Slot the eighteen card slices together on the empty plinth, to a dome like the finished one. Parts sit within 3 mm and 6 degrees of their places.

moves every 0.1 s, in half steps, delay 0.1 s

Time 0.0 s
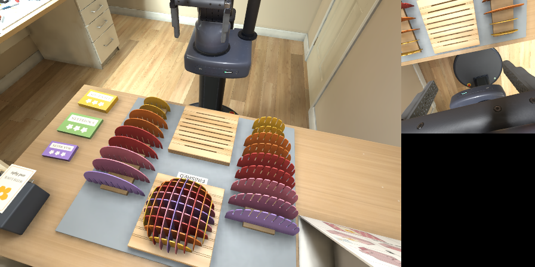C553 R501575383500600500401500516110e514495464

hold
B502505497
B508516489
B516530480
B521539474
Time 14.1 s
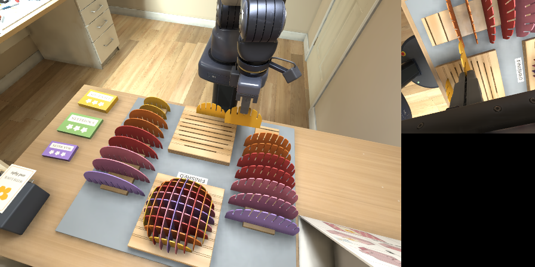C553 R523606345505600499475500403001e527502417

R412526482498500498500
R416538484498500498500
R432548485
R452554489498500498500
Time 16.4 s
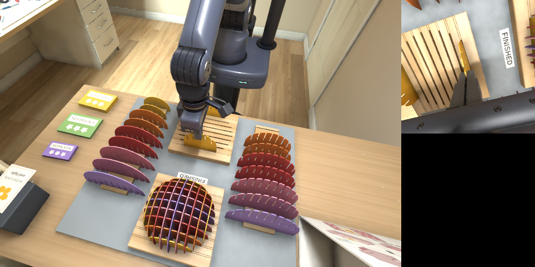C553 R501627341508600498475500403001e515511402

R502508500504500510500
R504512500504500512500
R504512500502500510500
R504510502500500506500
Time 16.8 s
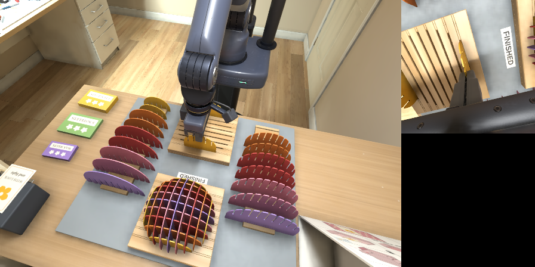C553 R502629340500600500475500403001e517512400

R502506502
hold
hold
R500500502500500500510
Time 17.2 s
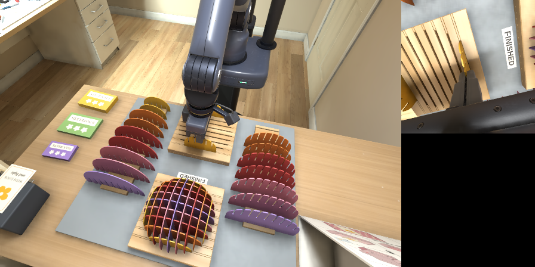C553 R502630340500600500475500403001e518512400

R500500502500500500509
hold
hold
R500486502
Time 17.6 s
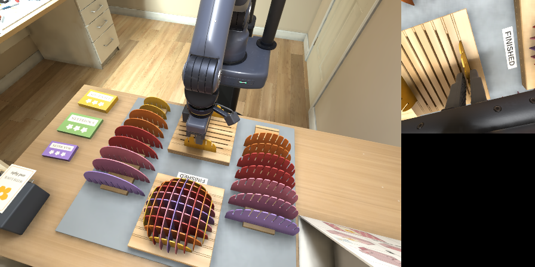C553 R502630340500600500475500403010e518513400

R500464502
R508450502500500500514
R524450503
R548456505
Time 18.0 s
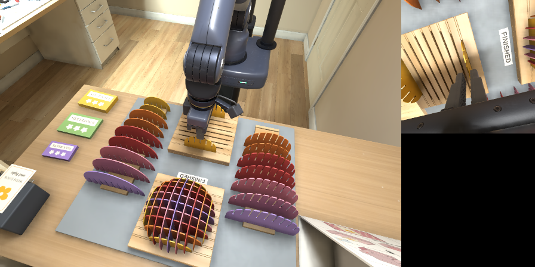C553 R504621340500600500475500403020e520509405

R576464506
R594476508
R602486508
R602494506
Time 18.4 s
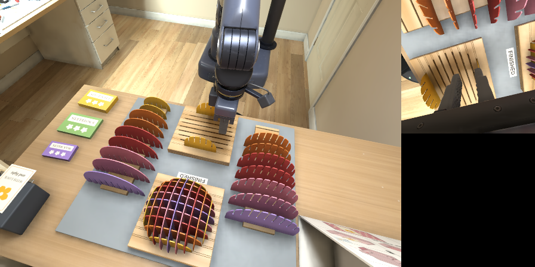C553 R524615341499600500475500403024e528506409

R604500506
R598504506
R592508506
R580510506
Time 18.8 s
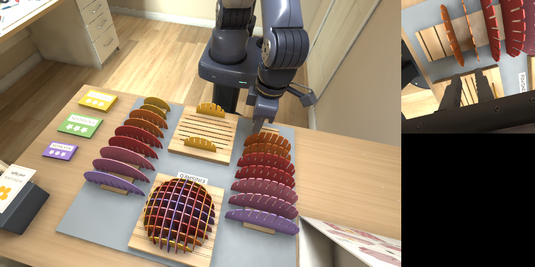C553 R546616342499600500475500403024e537506409

R558512505
R534510503
R514504502
R502500502
